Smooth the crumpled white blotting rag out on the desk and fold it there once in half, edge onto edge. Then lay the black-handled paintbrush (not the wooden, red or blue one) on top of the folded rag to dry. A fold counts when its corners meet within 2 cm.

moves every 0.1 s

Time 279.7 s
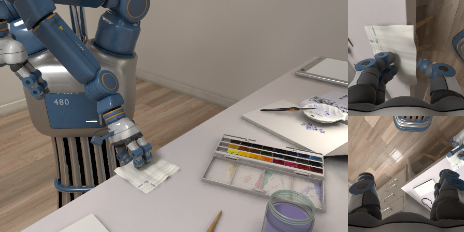C528 R407562403500600500600500506115t500428616i515570617m485570617e368462451 L472619417541583463438555556032t500528616i515473617m485473617e408509445

L497498502t500495500i500505500m500505500
L497498502t500495500i500505500m500505500
L498498503t500495500i500505500m500505500
L498499503t500495500i500505500m500505500
L498499502t500495500i500505500m500505500
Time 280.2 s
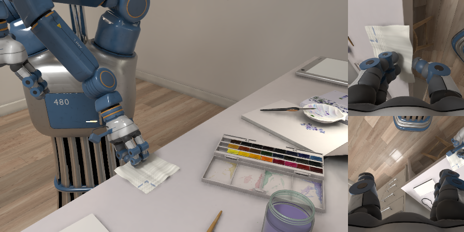C528 R407562403500600500600500506115t500428616i515570617m485570617e368462451 L471618418541583463438555556019t500521616i515479618m485479618e407508447

L498499502t500495500i500505500m500506500
L498499502t500495500i500505500m500506500
L498499502t500495500i500506500m500507501
Lt500495500i500507502m500507502
L499499501t500495500i500507502m500508501
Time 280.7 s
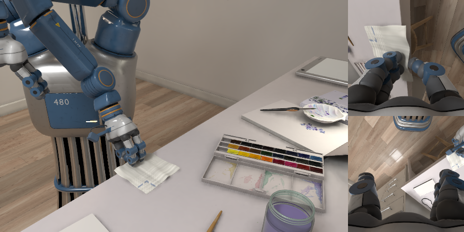C528 R407562403500600500600500506115t500428616i515570617m485570617e368462451 L470618419541583463438555556006t500515616i515485619m485486620e406508448

L499499501t500494499i500508500m500507499
Lt500494500m500507498
L500499500t500495500i500506498
L500498500503500503500t500495500
L501498500506500507500t500495500
